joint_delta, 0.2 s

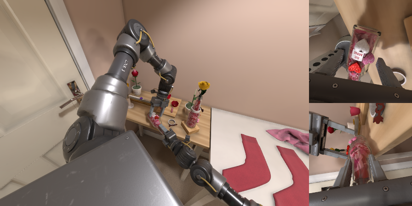R joints 52 -11 -99 83 5 -16 -45, 364 358 51, 13 98 -16, 15 -18 -97, 36. L joints -51 139 14 105 -51 37 37, 391 454 75, -39 -7 -92, 91 -17 -37, 72. Torso joints 621. Base. Head 54 39. Camera 101 70 567, 46 63 -63, 81 -59 0

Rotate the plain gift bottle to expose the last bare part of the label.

R500500500500501501499491 L536503507476456525355493 B500500500
